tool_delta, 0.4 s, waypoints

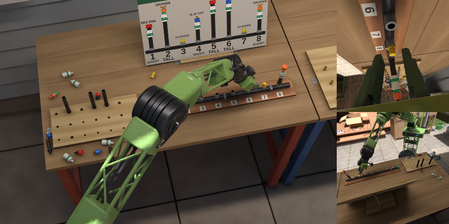R 329 1647 1078, 55 80 25, -41 0 91, 30. Base. Camera 1736, -1 87 50, 100 1 0

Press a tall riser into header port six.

R594539396474502469500
